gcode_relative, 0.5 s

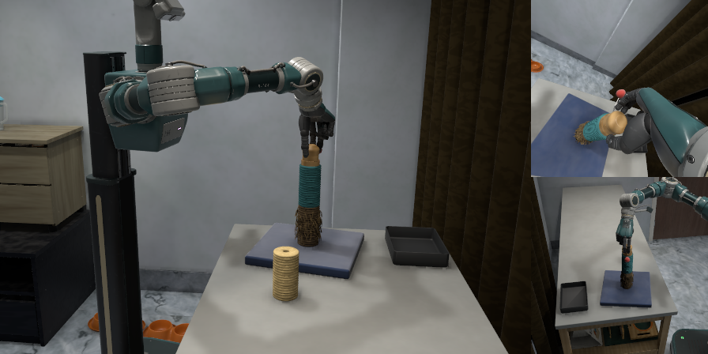R 530 -40 285, 1 -1 -100, 13 99 0, 51, tips 16 13 124, 24 80 125, 7 80 125, -10 43 59, -22 41 54. Base. Camera 816 -1364 574, -29 92 -26, 95 30 1

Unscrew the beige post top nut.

G91 G1 X0.8 Y0.9 Z0.1 A0.4 B0.1 C-43.2 S50.1
M100 (thumb) -0.8 1.1 0.1
M100 (index) 0.2 -0.9 0.5
M100 (ring) 0.1 -2.6 3.6
M100 (little) 0.0 -1.5 4.7
